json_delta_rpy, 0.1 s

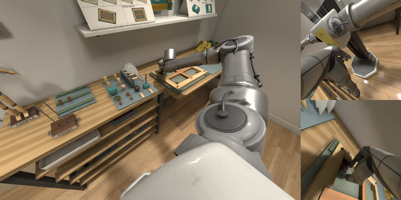R 663 -637 40, -2 -37 -93, 99 -15 4, 13, tips 15 30 134, 16 71 135, 7 47 76, -11 43 71. L 306 361 218, 0 0 -100, 71 71 0, 104, tips 9 10 133, 25 -112 135, 6 -113 135, -11 -113 131. Base. Head -38 46. Camera 117 -50 502, 54 -43 -72, -62 -78 0

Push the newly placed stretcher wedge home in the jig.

{"right": {"position": {"x": -1.8, "y": -2.8, "z": -0.5}, "rotation": {"roll": 1.8, "pitch": -0.1, "yaw": 0.2}, "middle": {"middle_x": 0.0, "middle_y": -0.2, "middle_z": 1.2}}}
